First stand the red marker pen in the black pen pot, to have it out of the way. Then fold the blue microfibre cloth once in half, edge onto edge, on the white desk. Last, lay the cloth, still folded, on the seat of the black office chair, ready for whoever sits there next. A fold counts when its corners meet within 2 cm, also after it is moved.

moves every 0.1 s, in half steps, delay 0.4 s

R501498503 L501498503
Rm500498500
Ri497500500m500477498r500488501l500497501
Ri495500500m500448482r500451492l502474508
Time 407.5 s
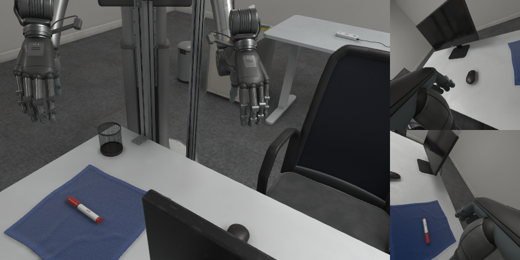C534 R412604434500600500518500402114t518487647i525624648m505625649r485625645l467623622e375609511 L538614453500600500482500598114t518513647i525376648m505376649r485375645l467377622e540614544

Ri494500499m502437454r502431465l507437495
Rm503456450r503443437l509430461
Ri498502499m502482466r503475446l506456446
Rl501489459
Rm500499493l500501485
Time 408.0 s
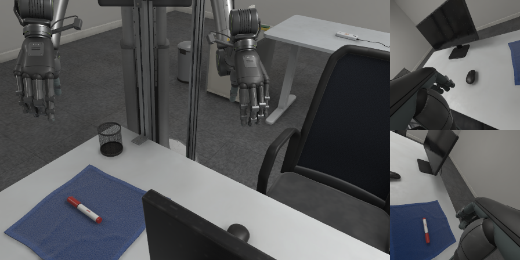C534 R412604434500600500518500402098t518487647i521623648m504582638r485588641l468604629e375609511 L538614453500600500482500598114t518513647i525376648m505376649r485375645l467377622e540614544

Rm500500494r500500498l500502495
Rl501501497 Lm500502500
Li498500500m500523498r500513501l500503501
Li495500500m500552482r500549492l502526508
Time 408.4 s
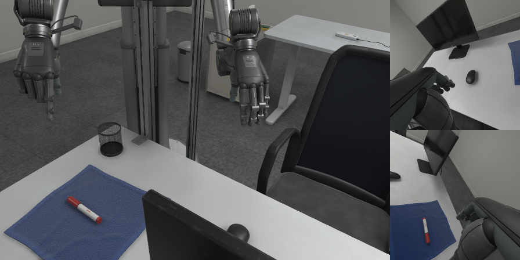C534 R412604434500600500518500402081t518487647i518620649m507552594r488548580l475545578e375609511 L538614453500600500482500598114t518513647i525376648m505376649r485375645l467377622e540614544

Rl500500499 Li494500499m502563454r502569465l507563495
Lm503544450r503557438l509570461
Lm502517466r503525446l506544446
L499498502m501504487l501511459
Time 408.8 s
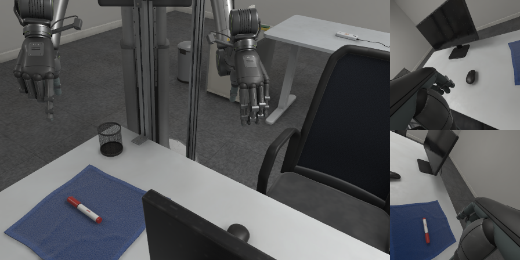C534 R412604434500600500518500402082t518487647i518621649m507552588r488548578l475546572e375609511 L538614453500600500482500598111t518513647i524376648m505392648r485385646l467380624e540614544

Li499500500m500501493l500499485
Lm500500495r500500498l500498495
R499498502t500504501i500498500 Lt500496501i500508502m500500496l501499496
R499504497499506495500t500508501i500495500 Lt500492501i500511502
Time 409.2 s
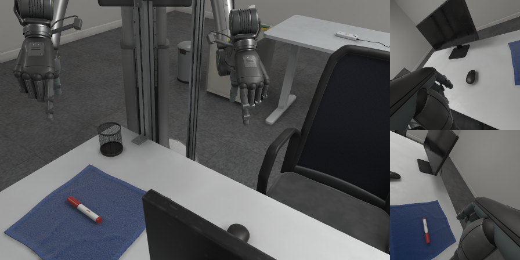C534 R412604434500600500518500402082t518487647i518621649m507552588r488548578l474546571e375609511 L538614453500600500482500598083t518513647i519376647m507448595r488453582l475456582e540614544

R501514491496516486500t500510501i500493500 Lt500490501i500513501
R500526484493526475500t500511500i500494499 Lt500490500i500511500
R499538478491536467500t500510500 Lt500490500i500510500
R499544474490542462500t500510500i500494499 Lt500490500i500510500
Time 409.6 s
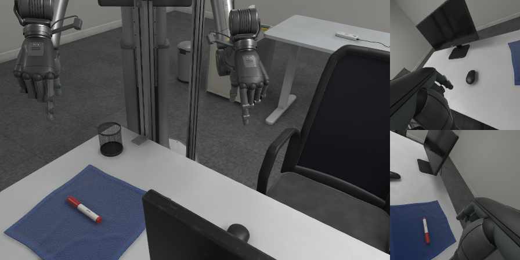C534 R412604434500600500518500402077t518490648i518617650m507552588r488548578l474546571e375609511 L538614453500600500482500598078t518510648i518381649m507448589r488452579l475453572e539614544

R500548472489546459500t500510500i500492500 Lt500489500i500510500
R501550470489548459500t500511500i500490500 Lt500489500i500510500
R503552471489548459500t500510500i500490500 Lt500490500i500510500
R504552470487550458500t500510500i500490500 Lt500490500i500511500
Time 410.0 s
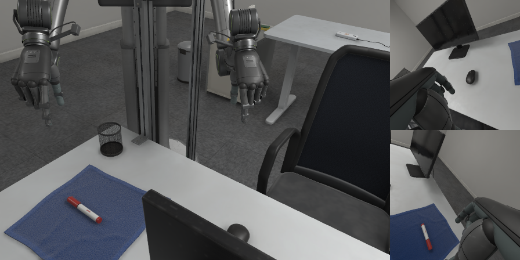C534 R413609431513599496503495400059t518504648i518609650m507552588r488548578l474546571e373611515 L538614453500600500482500598057t518497648i518396649m507448588r488452578l475454571e539614544

R504552472487548458500t500510500i500490500 Lt500490500i500505500
R503552474489548459500t500509500i500489500 Lt500501500i500501500
R503548474488544461500t500509500i500489500 Lt500494499i500509499m500500499r500500499l500500499
R503540479491538467500t500503500i500494500 Lt500500499i500501500m500500501r500499500l500500501
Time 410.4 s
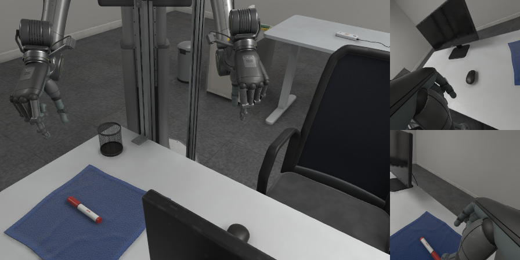C534 R414617425533593484475493403040t518517648i518596649m507552588r488548578l474546571e373617523 L538614453500600500482500598037t518484648i518409649m507448588r488452578l475454571e539614544

R505530484493528475500t500503500i499496500 Lt500496500i500501500m500500501l500500501
R502518492495518485500t500502499i500496499 Lt500495499i500504499m500499500l501500500
Rt500508498i500490498m500500498r500501498l501500498 Lt501485497i502516496m500500496r500500497l501500497
Rt500502500i500499500m500500501r500501500l501500500 Lt499500500i500499500m499500500r500501500l500500499
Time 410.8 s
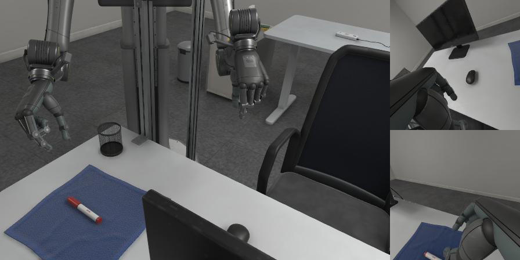C534 R415625419548582468449496414022t518528648i519583650m507552588r488548578l474546571e376621532 L538614453500600500482500598026t518477648i518417649m507448588r488452578l475454570e539614544

Rt500502500i500498500m500500501l501500500 Lt499503501m500500501l500500501
Rt500498501i500504501r500500501l500500501 Lt499506502m500500502r500500502
Ri499503500
Li499499500
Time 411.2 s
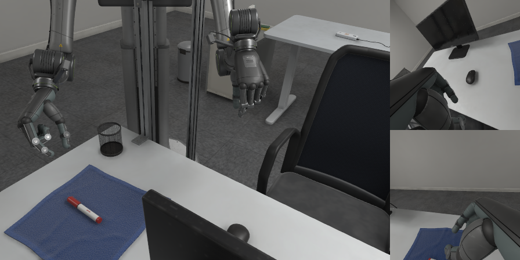C534 R416628417551577461441499419013t518533647i519576648m507551587r488548577l475546570e379623535 L538614453500600500482500598013t519467646i520426647m507448586r488452577l475454570e539614544

hold
R500496504 L500496504
R500494504
hold
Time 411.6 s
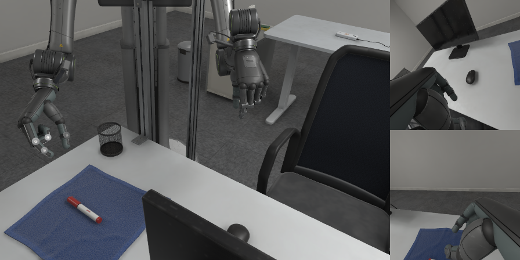C534 R416628417551577461441499420016t518531648i518580649m507551588r488548578l475547571e380623535 L538614453500600500482500598024t518473648i519416649m507448588r488452579l475454571e539614544

hold
L501498503
hold
hold
R501500503 L501500503
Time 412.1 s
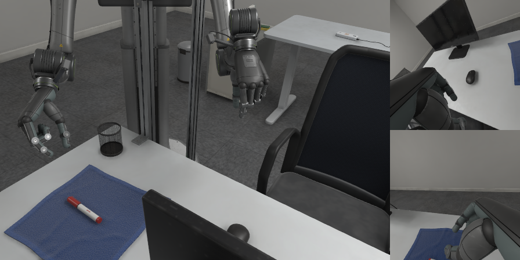C534 R416628418551577461441499420017t518531648i518580649m507552588r488548578l475547571e379623536 L538613453500600500482500598024t518473648i518416649m507448588r488452579l475454571e539614544

R501510503e503510495 L501510503e501512498
R501526503e503526495 L501526503e501526498
R499544502e502542497 L501544503e500544500
R500558500e503552499 L499558502e498554503
R500562500e503554499 L499562502e498556503
R501558503e501554498 L499558502e499556502
R501556503e501554498 L499556502e500554500
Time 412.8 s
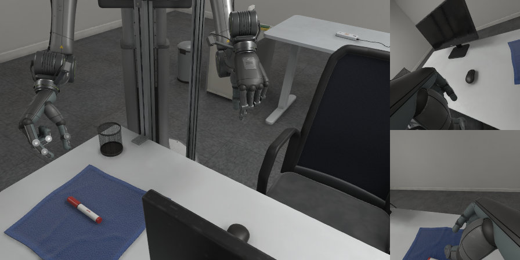C534 R416630418551577461441499420017t518531648i518580649m507552588r488548578l475547571e380625536 L538616453500600500482500598024t518473648i518416649m507448588r488452579l475454571e540615544

R501554503e502554497 L501554503e501554498
R499554502e500554496 L501554503e501554498
R499554502e500554496 L501552503e501554498
R499550502e500554496 L499550502e500552496
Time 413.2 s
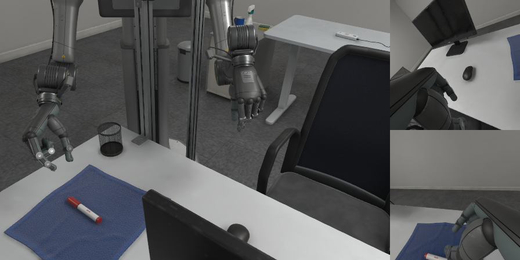C534 R416640418551577461441499420017t518531648i518580649m507552588r488548578l475547571e380634536 L538626453500600500482500598024t518473648i518416649m507448588r488452579l475454571e539624545

R499552502e500554496 L499552502e499554497
R499546502e501552494 L499548502e501552494
R501536503e499548490 L499538502e505546491
R501520503
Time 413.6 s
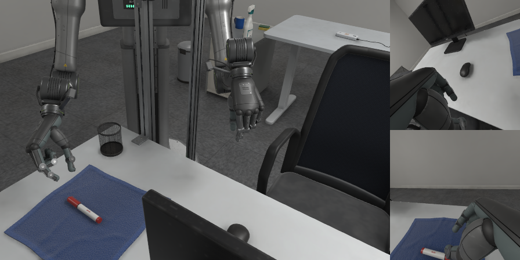C534 R416650418551577461441499420017t518531648i518580649m507552588r488548578l475547571e380643536 L538636453500600500482500598024t518473648i518416649m507448588r488452579l475454571e539634545

hold
hold
hold
R503518499 L501500503
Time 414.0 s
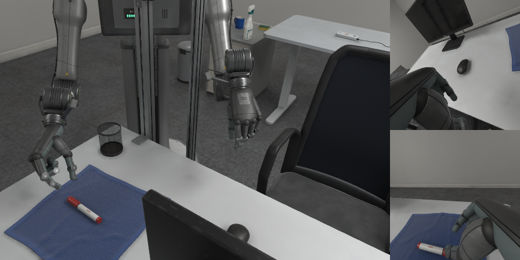C534 R416657418551577461440499420017t518531648i518580649m507552588r488548578l475547571e380652536 L538643453500600500482500598024t518473648i518416649m507448588r488452579l475454571e539642544

R508540498
R511558497
R511568497
R511568497
R508564498
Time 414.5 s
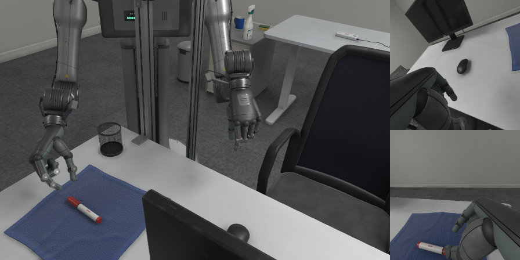C534 R416658418551577461441499420017t518531648i518580649m507552588r488548578l475547571e380654536 L538644453500600500482500598024t518473648i518416649m507448588r488452579l475454571e540644544

R504556500500500500500
R502546501
R501530503
hold
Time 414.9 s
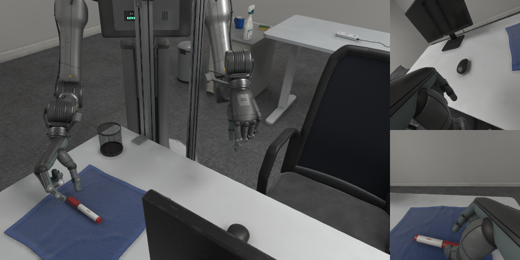C534 R417669417551577461441499420017t518531648i518580649m507552588r488548578l475547571e382655538 L538644453500600500482500598024t518473648i518416649m507448588r488452579l475454571e540644544

hold
Rt498499500
hold
Rt497499500
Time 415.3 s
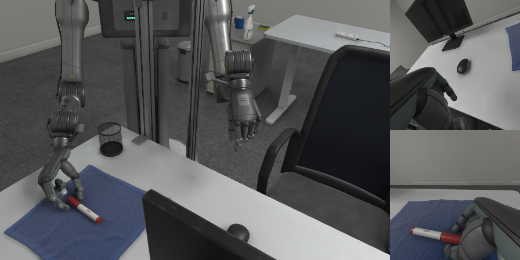C534 R418677416551577461441499419017t519532648i518580649m507552588r488548578l475547571e384656540 L538644453500600500482500598024t518473648i518416649m507448588r488452579l475454571e540644544

R499506502
R499502502
R499498502t498503500i500497500
Rt499504500i500496500
Rt499505500i500496500
R501500503t499505500i500495500
Rt499504500i500495500
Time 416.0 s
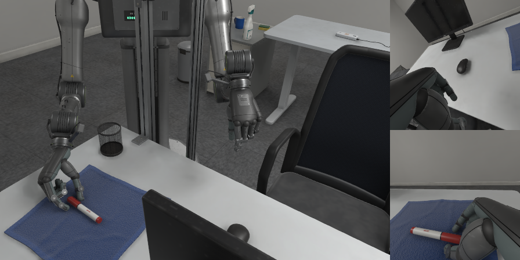C534 R418677416551576461441499419016t519532648i518580649m507552588r488548578l475547571e384656540 L538644453500600500482500598024t518473648i518416649m507448588r488452579l475454571e540644544

Rt499505500i500495500
Rt499505500i501494500
Rt499505500i501494500
Rt499502499i500498499
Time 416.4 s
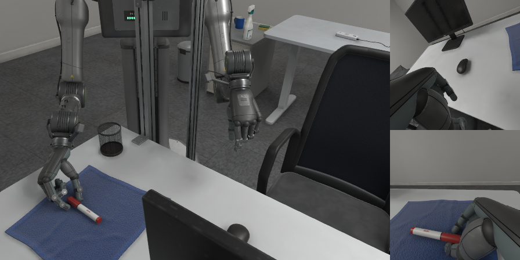C534 R418676416551577461441499419011t519535648i518577649m507551588r488548578l475547571e384656540 L538644453500600500482500598024t518473648i518416649m507448588r488452579l475454571e540644544

Rt499507498i501493498m500500499r500500499l500500499
Rt499512497i501489497m500500496r500500496l501500497
Rt499513497i501488497
Rm500500496r500500496l501501497
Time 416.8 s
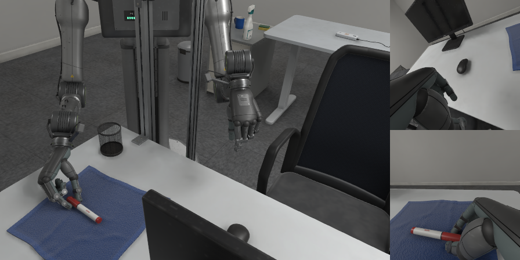C534 R418676416551577461441499419005t519539649i519572650m507551588r488548578l475547571e384656540 L538644453500600500482500598024t518473648i518416649m507448588r488452579l475454571e540644544

Rm500500496r500500497l501501497
Ri502488496m500500496r500500497l501501497
Rm500500496r500501497l500500497
hold
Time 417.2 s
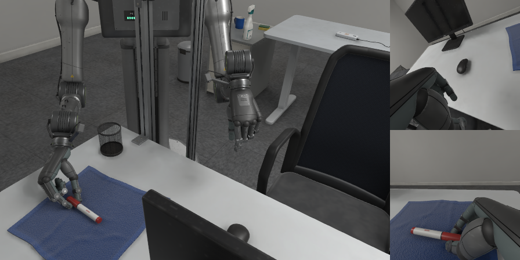C534 R418676416551577461441499419003t519540649i519571650m507552585r488548575l475547569e384656540 L538644453500600500482500598024t518473648i518416649m507448588r488452579l475454571e540644544

Rm500500496r500501497l500500497
R499496502
R499474502m500501497r499501497l500501498
R500446504498496503500
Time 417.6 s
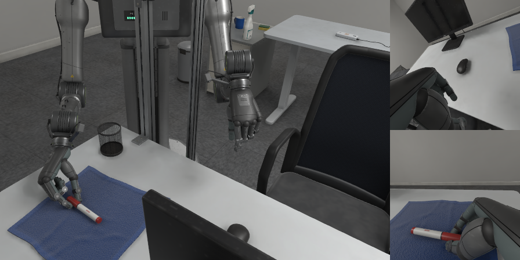C534 R418676416551577461441499419003t519540649i519570650m508552581r488548572l475548565e384656540 L538644453500600500482500598024t518473648i518416649m507448588r488452579l475454571e540644544

R504422514494484510500
R508410523491470520500m500501499r500502499l500501499
R512416532486458529500
R514424536483452534500
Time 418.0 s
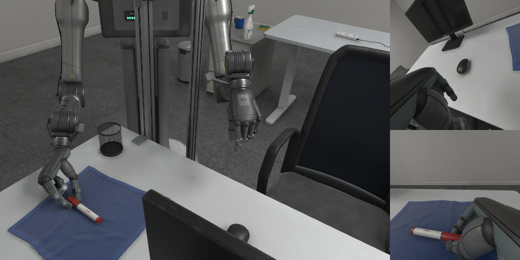C534 R418676416551577461441499420004t519540649i519570650m508552576r488549568l475548562e384656540 L538644453500600500482500598024t518473648i518416649m507448588r488452579l475454571e540644544

R515434539482448536500
R515436541482446536500
R515436541482446536500
R515436541482446536500
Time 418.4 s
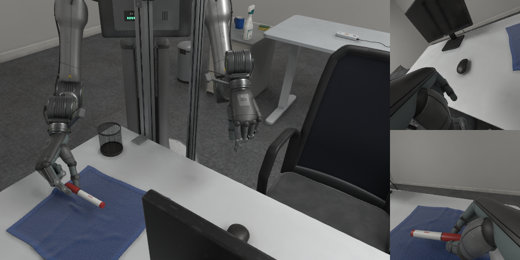C534 R419663419549580464452490413004t518540649i519570650m508554575r488551567l474549561e381655539 L538644453500600500482500598024t518473648i518416649m507448588r488452579l475454571e540644544

R515438541482446536500
R515438541482446536500
R515438541482444536500
R515436541482444536500
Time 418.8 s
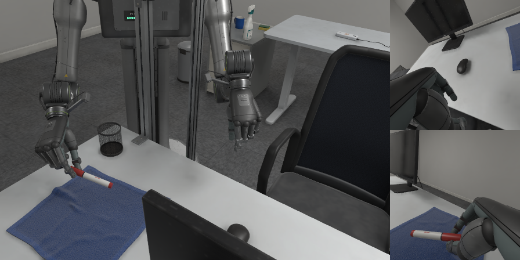C534 R421654425542585469479475405004t518540649i519570650m508554575r488551567l474549561e377655539 L538644453500600500482500598024t518473648i518416649m507448588r488452579l475454571e540644544

R514438543482446536500
R516440544482446536500
R517444547482446536500
R518448549480446535500
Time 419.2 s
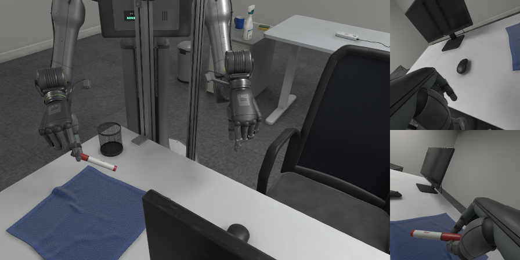C534 R423643432531590471518464409004t518540649i519570650m508554575r488551567l474549561e372653536 L538644453500600500482500598024t518473648i518416649m507448588r488452579l475454571e540644544

R518456552480446535500
R519462555481444533500
R519468559481444533500
R520476562479444532500
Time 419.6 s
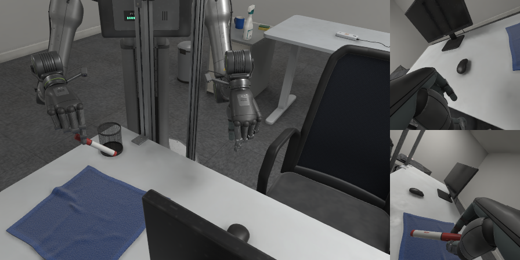C534 R425635438523592469548462421004t518540649i519570650m508554575r488551567l474549561e367649530 L538644453500600500482500598024t518473648i518416649m507448588r488452579l475454571e540644544

R520480565479446532500
R521484568478444531500
R521486568478444531500
R520488569479444532500
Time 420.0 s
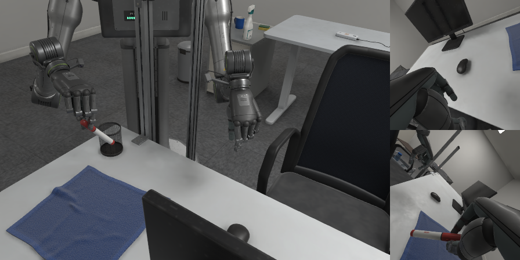C534 R428627448513592463579468449004t518540649i519570650m508554575r488551567l474549561e366647525 L538644453500600500482500598024t518473648i518416649m507448588r488452579l475454571e540644544

R519488567480446530500
R520490562481450528500
R515492550484460523500
R512492539490468517500
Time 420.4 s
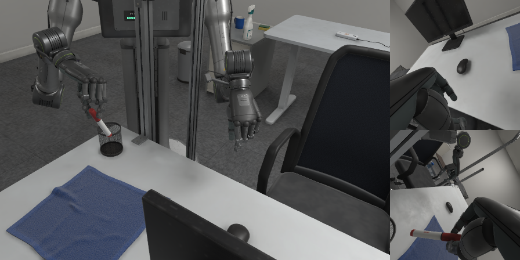C534 R430625456510589455594477476004t518540649i519570650m508554575r488551567l474549561e368646524 L538644453500600500482500598024t518473648i518416649m507448588r488452579l475454571e540644544

R507494525494482510500
R504496514
hold
hold
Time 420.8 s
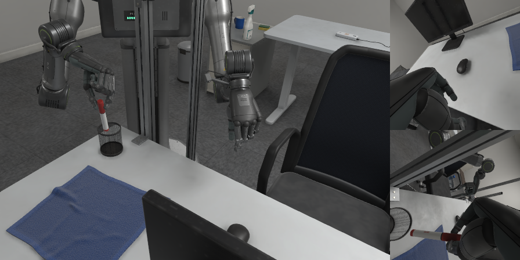C534 R433623466510584447600493507004t518540649i519570650m508554575r488551567l474549561e374647523 L538644453500600500482500598024t518473648i518416649m507448588r488452579l475454571e540644544

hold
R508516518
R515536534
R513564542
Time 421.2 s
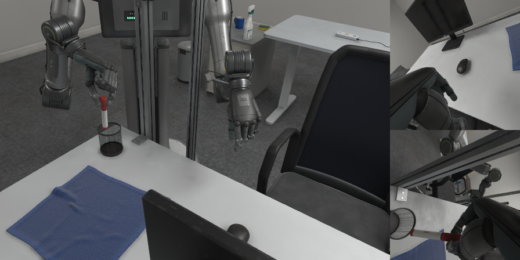C534 R435622470510583445598500518004t518540649i519570650m508554575r488551567l474549561e377647522 L538644453500600500482500598024t518473648i518416649m507448588r488452579l475454571e540644544

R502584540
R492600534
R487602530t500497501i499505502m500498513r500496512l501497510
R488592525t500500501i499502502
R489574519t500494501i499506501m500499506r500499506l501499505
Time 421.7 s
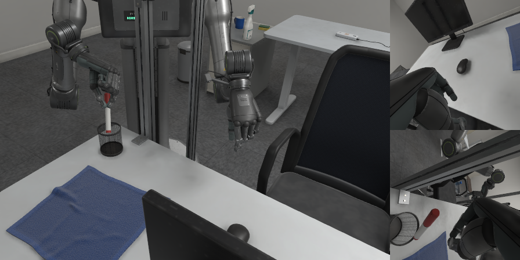C534 R436627474511583445598499518000t518548647i520562647m508554575r488551567l474549561e382651530 L538644453500600500482500598024t518473648i518416649m507448588r488452579l475454571e540644544

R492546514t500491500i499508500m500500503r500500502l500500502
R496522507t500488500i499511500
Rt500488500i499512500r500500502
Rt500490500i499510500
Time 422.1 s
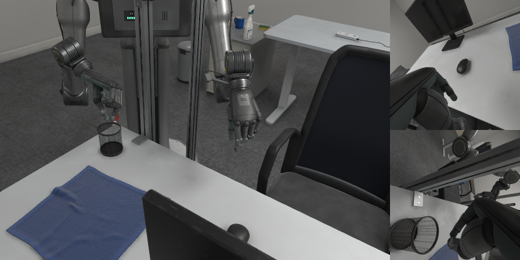C534 R435643479510583445598499518000t518547647i519566649m508552585r488547576l474546569e385659550 L538644453500600500482500598024t518473648i518416649m507448588r488452579l475454571e540644544

hold
hold
hold
hold
